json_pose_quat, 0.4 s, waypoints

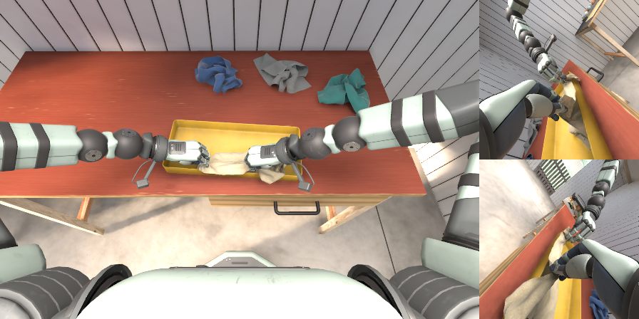R 395 -39 938, 12 16 -98, 7 98 17, 0, tips 8 40 104, 15 39 104, 0 45 108, -11 38 102. L 409 102 943, 14 -38 -92, -4 92 -38, 0, tips 12 -41 104, 19 -46 107, 4 -41 105, -11 -38 102. Base. Head 0 62. Camera 119 1 1516, 47 0 -88, 0 -100 0
{"right": {"position": [0.395, -0.039, 0.938], "rotation": [0.056, 0.040, 0.994, 0.083], "gripper": 0.000, "thumb": [0.008, 0.040, 0.104], "index": [0.015, 0.039, 0.104], "middle": [0.000, 0.045, 0.108], "ring": [-0.011, 0.038, 0.102]}, "left": {"position": [0.409, 0.102, 0.943], "rotation": [0.063, -0.031, 0.979, -0.194], "gripper": 0.000, "thumb": [0.012, -0.041, 0.104], "index": [0.019, -0.046, 0.107], "middle": [0.004, -0.041, 0.105], "ring": [-0.011, -0.038, 0.102]}, "base": [0.000, 0.000, 0.000], "head": [0.001, 1.082]}

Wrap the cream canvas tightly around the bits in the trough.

{"right": {"position": [0.397, -0.039, 0.938], "rotation": [0.049, 0.041, 0.994, 0.084], "gripper": 0.001, "thumb": [0.015, 0.058, 0.097], "index": [0.016, 0.029, 0.100], "middle": [0.004, 0.032, 0.102]}, "left": {"position": [0.411, 0.102, 0.943], "rotation": [0.056, -0.031, 0.979, -0.193], "thumb": [0.019, -0.080, 0.077], "index": [0.015, -0.018, 0.091], "middle": [0.004, -0.029, 0.098], "ring": [-0.010, -0.039, 0.102]}, "head": [0.004, 1.080]}
